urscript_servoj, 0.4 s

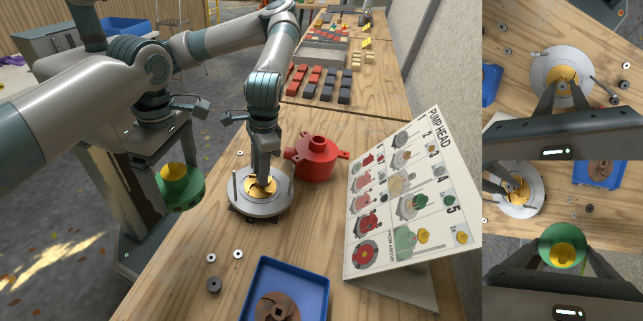R joints 109 46 -82 124 -67 100 -105, 459 -202 205, 0 1 -100, 11 -99 -1, 116. L joints 109 15 -104 99 107 -79 122, 567 0 101, 0 1 -100, -67 74 1, 37. Torso joints 630. Base. Camera 753 -444 586, -36 65 -67, 88 47 -2
servoj([1.9000, 0.7962, -1.4295, 2.1620, -1.1663, 1.7415, -1.8379]) # right
rq_move(25) # right
servoj([1.9102, 0.2619, -1.8222, 1.7195, 1.8732, -1.3765, 2.1247]) # left
rq_move(181) # left
set_torso([0.630])
set_base([0.000, 0.000, 0.0000])

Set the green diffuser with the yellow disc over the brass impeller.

rq_move(45) # right
servoj([1.9236, 0.2580, -1.8410, 1.7179, 1.8867, -1.3609, 2.2715]) # left
rq_move(255) # left
set_base([0.000, 0.000, 0.0003])
